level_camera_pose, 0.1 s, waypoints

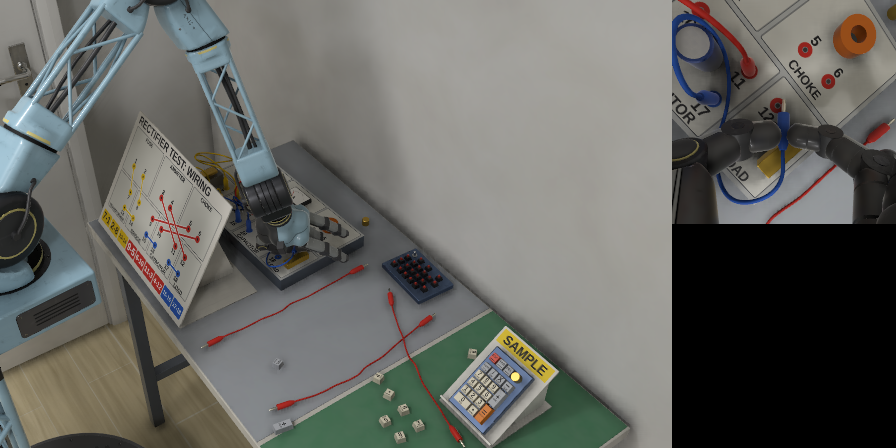R -83 1304 1421, 16 90 40, 99 -15 -6, 4, tips 0 -15 158, 30 110 168, 0 13 160, -30 109 169. Base. Camera 1358, 0 65 76, 100 -1 0
R479826605516590540599485494004t500500500i500500500m500500500r500500500 B500500500

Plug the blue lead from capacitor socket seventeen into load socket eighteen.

R479822605516590540599485494000t500509494i500489506m500485492r500490506
